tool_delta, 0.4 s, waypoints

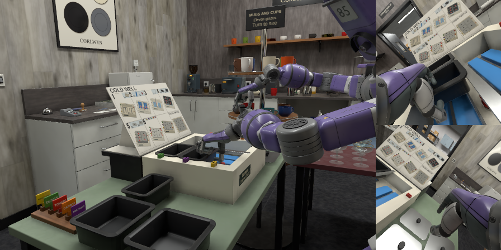R 273 184 1364, -16 98 7, -91 -17 38, 22, tips 15 21 124, 15 73 126, 7 44 74, -10 40 66. L 68 327 985, -27 95 12, 88 30 -37, 28, tips 16 -17 108, 16 -76 108, 7 -44 72, -10 -41 64. Base. Camera 426, 0 19 98, 100 2 0

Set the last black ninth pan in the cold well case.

Rt500500500i500500500m500500500r500500500 L500500497500500500502t499501499i500499500m500500502r499500502
